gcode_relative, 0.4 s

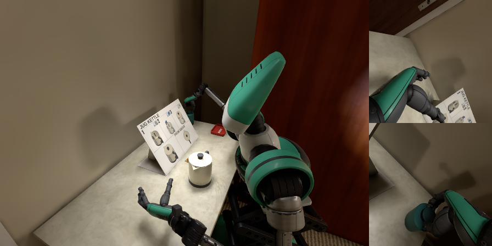R 363 -677 108, 0 0 -100, 96 -28 0, 32, tips 15 21 124, 24 68 125, 6 68 125, -10 40 60, -21 40 54. L 504 141 173, 16 -98 13, -96 -12 27, 96, tips 15 12 123, 21 -106 124, 4 -106 125, -13 -107 122, -28 -104 102. Base. Camera 387 657 705, 1 -89 -46, -100 0 -2

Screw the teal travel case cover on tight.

T1 G91 G1 X-1.7 Y0.7 Z-0.1 A-0.3 B0.2 C-41.4 S17.1
T1 M100 (ring) 0.1 0.9 -1.6
T1 M100 (little) -0.3 0.9 -1.2
